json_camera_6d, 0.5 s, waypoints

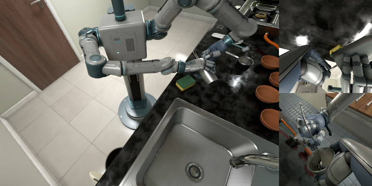R 353 -109 684, 78 48 39, 61 -51 -61, 56, tips 14 9 123, 21 80 123, 4 79 123, -13 78 120, -28 76 108. L 334 -170 707, -90 43 2, -14 -27 -95, 0, tips 14 -41 121, 23 -54 121, 6 -54 122, -8 -28 65, -17 -31 57. Camera 1534, -9 -58 -81
{"right": {"position": [0.353, -0.109, 0.684], "rotation": [0.092, -0.717, 0.691, 0.613, -0.506, -0.607], "gripper": 0.056, "thumb": [0.014, 0.009, 0.123], "index": [0.021, 0.080, 0.123], "middle": [0.004, 0.079, 0.123], "ring": [-0.013, 0.078, 0.120], "little": [-0.028, 0.076, 0.108]}, "left": {"position": [0.334, -0.170, 0.707], "rotation": [0.403, 0.863, -0.304, -0.144, -0.269, -0.952], "gripper": 0.000, "thumb": [0.014, -0.041, 0.121], "index": [0.023, -0.054, 0.121], "middle": [0.006, -0.054, 0.122], "ring": [-0.008, -0.028, 0.065], "little": [-0.017, -0.031, 0.057]}}

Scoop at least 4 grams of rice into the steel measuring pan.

{"right": {"position": [0.353, -0.109, 0.684], "rotation": [0.092, -0.716, 0.692, 0.613, -0.507, -0.606], "gripper": 0.041, "thumb": [0.014, 0.032, 0.117], "index": [0.020, 0.064, 0.122], "middle": [0.004, 0.072, 0.122], "ring": [-0.012, 0.073, 0.120], "little": [-0.028, 0.076, 0.108]}, "left": {"position": [0.337, -0.158, 0.712], "rotation": [0.401, 0.805, -0.438, -0.196, -0.392, -0.899], "gripper": 0.000, "thumb": [0.017, -0.060, 0.112], "index": [0.022, -0.045, 0.118], "middle": [0.005, -0.049, 0.120], "ring": [-0.008, -0.028, 0.063], "little": [-0.017, -0.031, 0.057]}}
